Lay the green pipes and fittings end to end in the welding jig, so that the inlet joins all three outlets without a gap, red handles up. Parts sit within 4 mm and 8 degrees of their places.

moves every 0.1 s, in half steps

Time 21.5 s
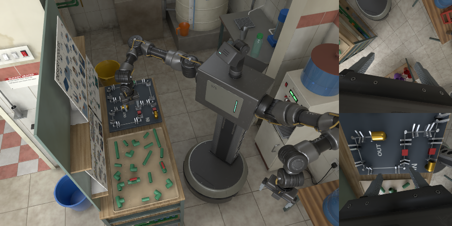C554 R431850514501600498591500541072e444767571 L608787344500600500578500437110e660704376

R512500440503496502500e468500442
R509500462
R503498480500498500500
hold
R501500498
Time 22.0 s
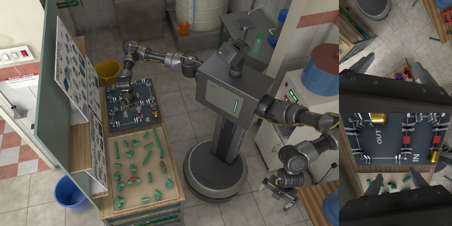C554 R433850504500600500590500543072e439767562 L608787344500600500578500437110e660703376

hold
hold
B500500505
B500500517
B500500535
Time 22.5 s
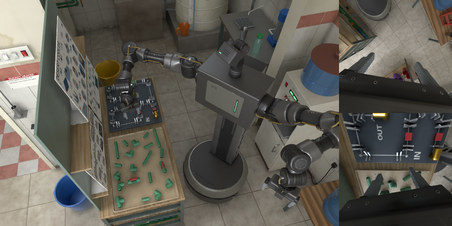C554 R432850499500600499589500546072e438767559 L612787345500600500580500439110e663703378

R501498498 L506500499 B500500551
R504498495 B500500560
R504498495 L506502499 B500500562
B500500559
B500500548
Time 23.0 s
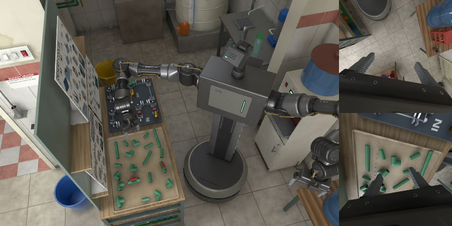C554 R436850464500600500577500564072e428767525 L646787354500600500591500458110e687704396

B500500532
R496500505 B500500514
R496500505 L494500498
hold
hold
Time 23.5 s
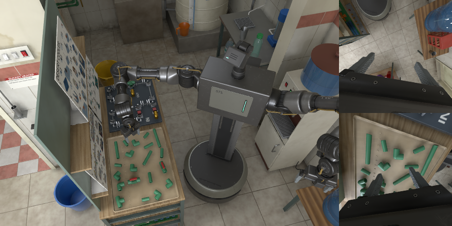C554 R437850459500600499574500567072e427767516 L651787356500600500593500462110e692703402

hold
hold
L502500501
hold
hold
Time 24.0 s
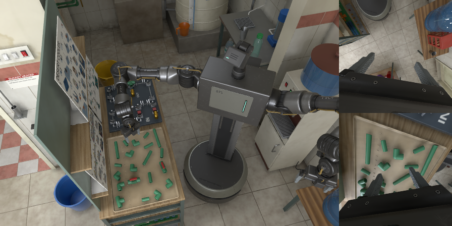C554 R437850459500600499574500567072e427767516 L651787356500600500592500462110e692703402

hold
hold
R506500492
R510502480498498499489
R519504461498496499500
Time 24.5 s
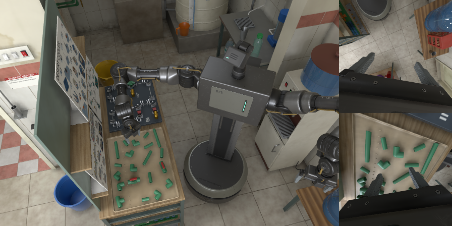C554 R438850456501600499574500568064e426767514 L651787356500600500592500462110e692703402

R528506446497496498500e495490446
R536508427495494496500e496484428
R542506414495494496500
R545508409496494495500
R546510407496492495500
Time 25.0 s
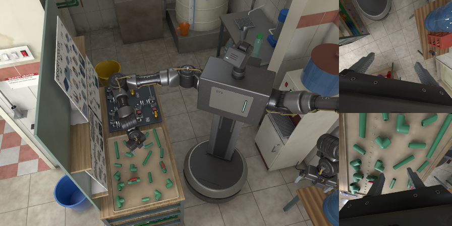C554 R448853435505600496570500572061e426766495 L651787356500600500592500462110e692703402

R547510406495492494500
R547510406494492495500
R547510406494492495500
R547508406494492495500e529506414
R547508406495494494500e533504415
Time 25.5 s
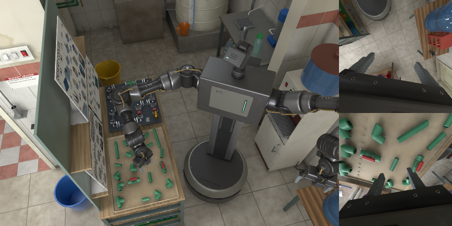C554 R461855409510599492564500577061e432769471 L651787356500600500592500462110e692703402

R547510406496494495500
R546518407496492495500
R545526409494492495500
R542540417494494495500
R538550426495494496500
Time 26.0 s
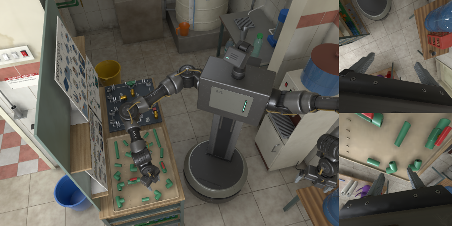C554 R473863385516598489559499581061e444774450 L651787356500600500592500462110e692703402

R529554444497496498500
R520550460497498498500
R508536479
R503522492
hold
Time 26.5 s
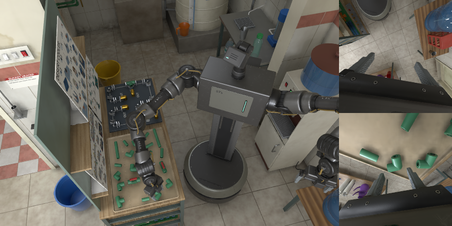C554 R476873378517598488558500582061e452781441 L651787356500600500592500462110e692703402

R499502502
hold
R500502500500498500500
hold
hold
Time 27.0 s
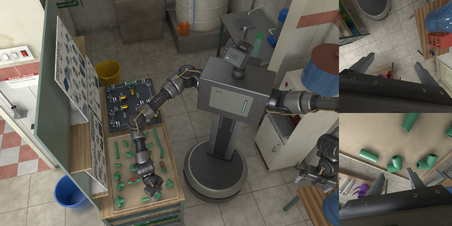C554 R476873378517598488557500582061e452781441 L651787356500600500592500462110e692703402

R500508503
R500516503
R500524503
R500524500
R500522500
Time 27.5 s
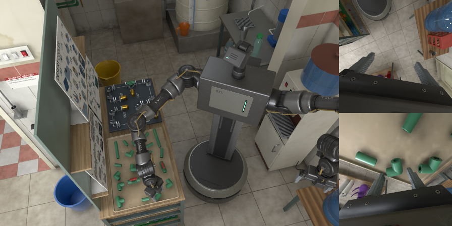C554 R476878378517598488557500582061e453784441 L651787356500600500592500462110e692703402

R500518500
R500512500
R500506500
hold
hold
R500500500500500500478
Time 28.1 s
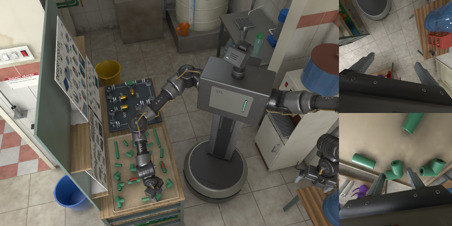C554 R476880378517598488557500582061e454786441 L651787356500600500592500462110e692703402

hold
hold
hold
R500498500
R500486500500500500492
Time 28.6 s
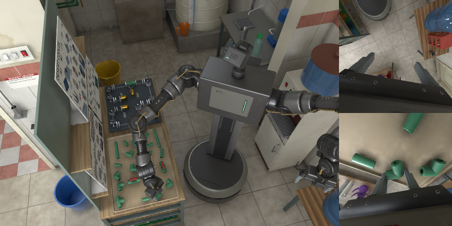C554 R476880378517598488557500582045e454786440 L651787356500600500592500462110e692703402

R500472500
R498448506e482462507
R496428515
R495422531500496500500
R492428551500494500500
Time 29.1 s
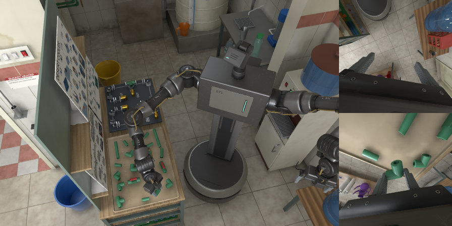C554 R476866381517598488556501583045e448777445 L651787356500600500592500462110e692703402

R487450575502492501500
R484474592503490500500
R483490604501488498500
R483498607501488498500e453494587
R482500609501488498500e458492586
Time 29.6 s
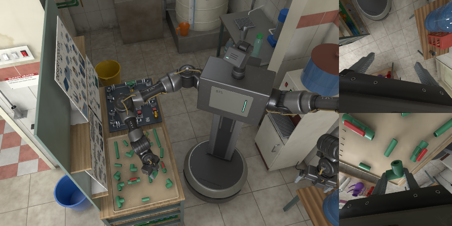C554 R472859405517598490549501587045e435772465 L651787356500600500592500462110e692703402

R483500607501488498500e463494590
R484502605501488498500e468496593
R483502607501488498500
R483500607500488500500
R482500609502488501500
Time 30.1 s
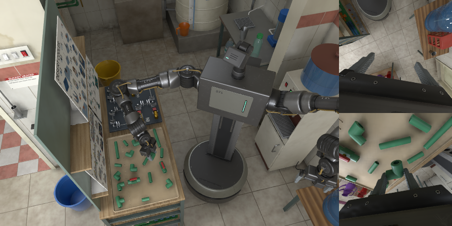C554 R468859434519598491539501592045e427771490 L651787356500600500592500462110e692704402

R483500607503488500500
R486500606501488498500
R487500605500490500500
R484500605500490500500
R484500605500488500500
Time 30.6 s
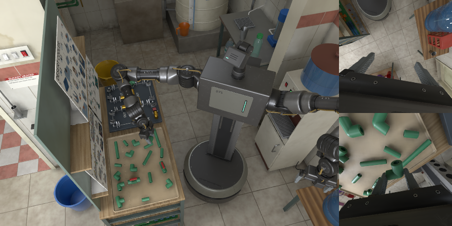C554 R464859463519598494529501596045e427769519 L651787356500600500592500462110e692704402

R486500606501488498500
R486500606503488500500
R487500608502488501500
R487500608500488500500e548482610 Le500498500
R487500608500488500500e553482607
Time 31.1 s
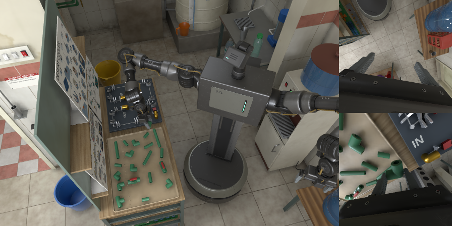C554 R461859489520598496519500598044e437765548 L651787356500600500592500462110e692703402

R487500608500490500500e561480600
R486500609502490501500e564476595
R489500606500488500500e568480580
R490500607501488498500e568476576
R489500609502488501500e568472566
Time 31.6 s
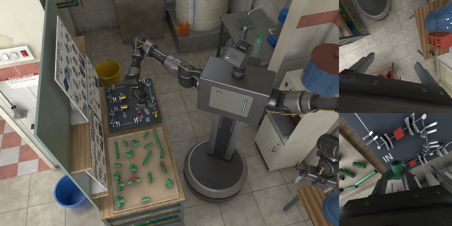C554 R458859520521598498508500600044e454759572 L651787356500600500592500462110e692703402

R487500608502488501500e568474560
R489500606500488500500e565476550
R489500606500488500500e561476542
R490498607502488501500e555476533
R491500610502488501500e550480527
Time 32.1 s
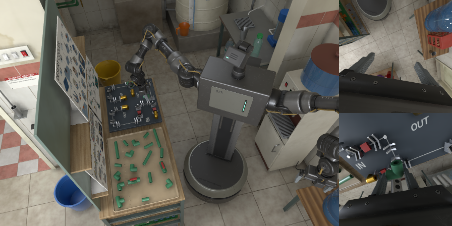C554 R455859550521598501496500600045e472752585 L651787356500600500592500462110e692703402

R490500607500488500500e543482522
R489500609500488500500e537482517
R491498610502488501500e530484513
R490500607502490501500e523488509
R491500603500490500500e515494506
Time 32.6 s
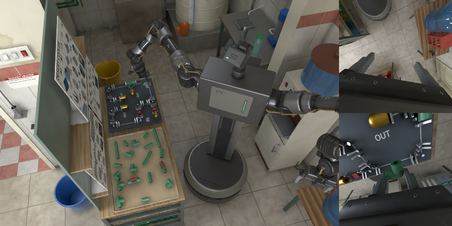C554 R453859579521598503486500599045e481748589 L651787356500600500592500462110e692703402

R493502597500488500500
R494508582502490501500
R495516564502494501500
R497526538502496501500
R497532518
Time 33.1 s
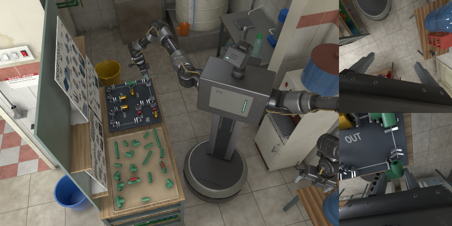C554 R452862598520598504479500598045e481750589 L651787356500600500592500462110e692703402

R498526506
R499516502
R500508500
hold
hold
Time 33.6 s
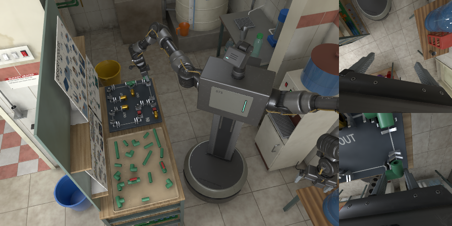C554 R451866599520598505478500598045e480753589 L651787356500600500592500462110e692703402

R500502500
R500508500500500497500
R498516499
R498520499
R500522500
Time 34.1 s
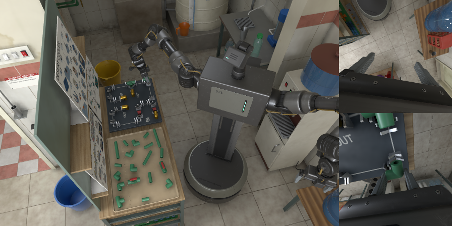C554 R451870599521598504478500598045e478756589 L651787356500600500592500462110e692703402

R500520500
R501514498
R500510500
hold
hold
hold
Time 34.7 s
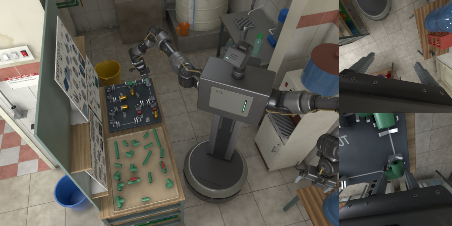C554 R451873599521598504478500598045e478759589 L651787356500600500592500462110e692703402

R502500501500498500510
R502500501500498500509
R500500500500500500500
hold
R500492500
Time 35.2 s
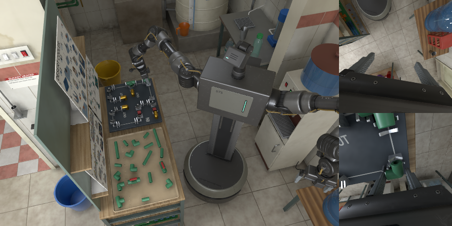C554 R451873599521598504478500598054e478759589 L651787356500600500592500462110e692703402

R500480500e508486503
R501462496500502500500e512474504
R500442490500504500500e513458502
R497438478500508500500
R497454460501514498500
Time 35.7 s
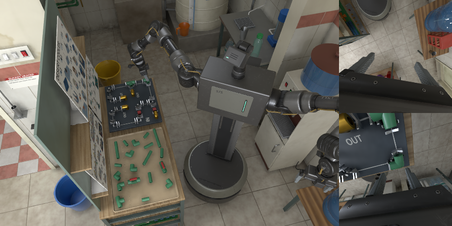C554 R451860596521598504482500598054e480750589 L651787356500600500592500462110e692703402

R492476437500522497520
R488492416498530499500
R486500405500536497500
R487500400500538497500e484524495
R488500399500538497500e482528494
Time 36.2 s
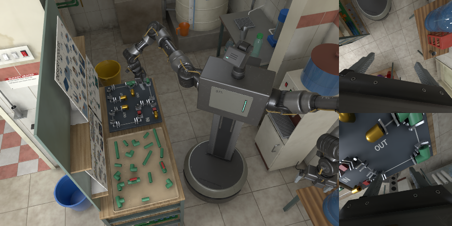C554 R447859572523597497513500599074e477751588 L651787356500600500592500462110e692703402

R487500396498538499500e480526493
R487500396498538499500e477528491
R488500399498538496500e472530487
R486500398498538496500e469532485
R486500398500538497500
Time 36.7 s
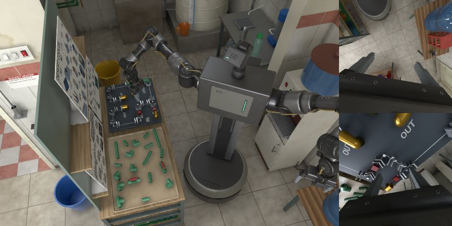C554 R444859545522597489546500589074e471759585 L651787356500600500592500462110e692703402

R488500399498538499500
R486500398497538498500
R488498399497538498500e463534475
R488500399498538499500
R488500399498538499500
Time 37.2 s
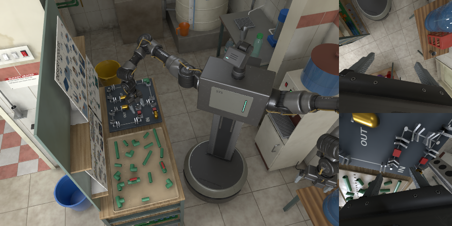C554 R440859517518596480574500567074e461767578 L651787356500600500592500462110e692703402

R486500398498538499500
R486500398498538499500e455518454
R488500399497538498500e457518453
R489498397496538499500e455514447
R488498399497538500500e450506436
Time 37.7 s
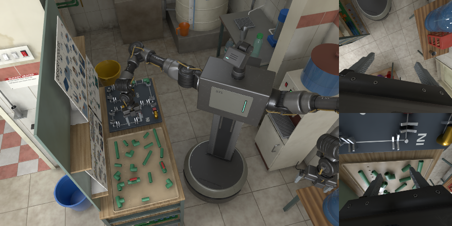C554 R436859490511596473593500537074e448771565 L651787356500600500592500462110e692704402

R486498398497538500500e450496430
R488500399498538499500e450494423
R487500396498540499500
R486498398497538500500
R488498399497538500500
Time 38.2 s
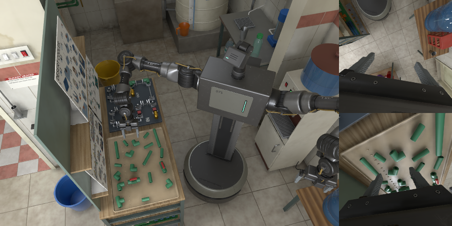C554 R432859462501595470600500502074e434769543 L651787356500600500592500462110e692703402

R488500399497538500500
R487500400497538500500
R486498398497538500500
R489498397497538500500e484484384
R488500399496538502500e491480381
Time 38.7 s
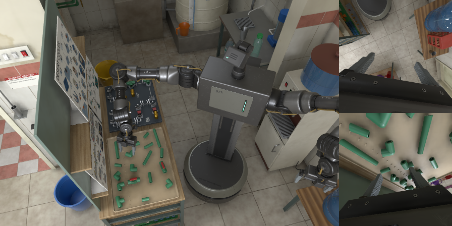C554 R428859435490595469595500467074e426765513 L651787356500600500592500462110e692703402

R488498399496538502500e499486384
R486498398497538500500
R488498399499538502500
R487500400499538502500
R488500399498538503500
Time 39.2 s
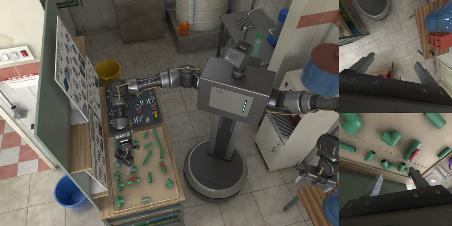C554 R424859408478594473577500436074e428763482 L651787356500600500592500462110e692703402

R488500399498538503500e539504384
R488502399498538503500e550506385
R486506398499538502500
R487518400499536502500e567542393
R487532406498534503500e577564400
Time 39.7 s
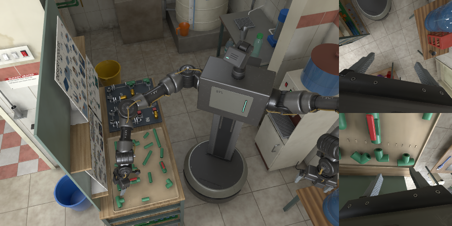C554 R421861380469593481551500414074e442768451 L651787356500600500592500462110e692703402

R488544426499528504500e582574414
R489552444500520503500e587572423
R491546468499512502500e569556444
R494528485499506502500e544534471
R494514495
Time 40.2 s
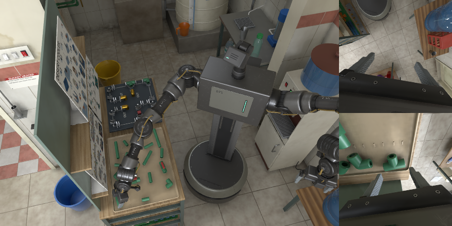C554 R418872370466593486538500407074e461784433 L651787356500600500592500462110e692703402

hold
hold
hold
hold
R499508502
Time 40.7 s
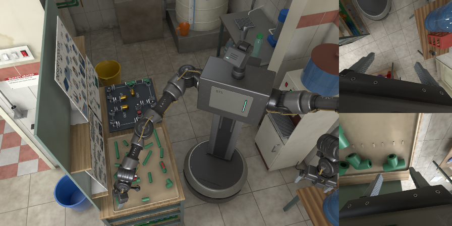C554 R418872369465593486538500408074e462785432 L651787356500600500592500462110e692703402

R499518502
R499526502
R500526500
R500522500
R500518500
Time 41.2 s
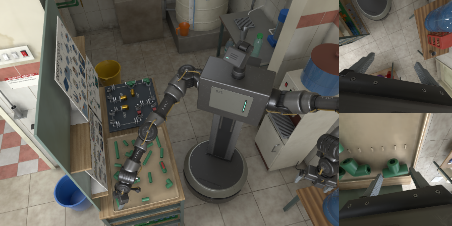C554 R418879370465593486538500408074e467790430 L651787356500600500592500462110e692703402

R500512500
R500506500
R500504500
hold
hold
R500498500500500500479
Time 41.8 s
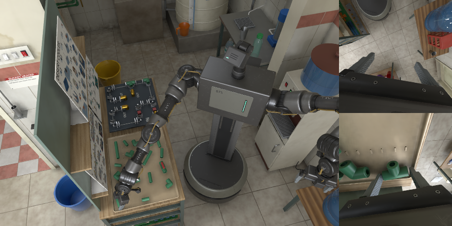C554 R418880370465593486538500408074e470792429 L651787356500600500592500462110e692703402

hold
hold
R499500502
hold
hold
hold
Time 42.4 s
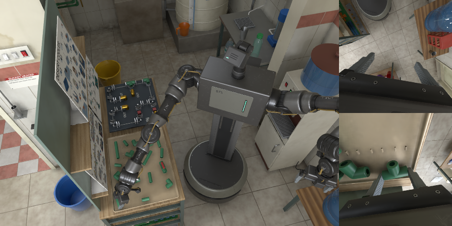C554 R418880370465593486538500408064e470792429 L651787356500600500592500462110e692703402

hold
hold
R503488502
R504472501e450476530
R506446505500498500500
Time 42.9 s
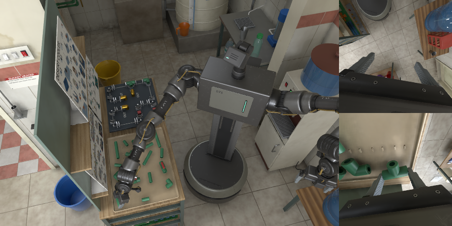C554 R419876370465593486538500408063e465789432 L651787356500600500592500462110e692703402

R508428513500496500500
R509420524500488500500
R510428540501482498500
R513450557501474498500
R516474572501468498500e427476595
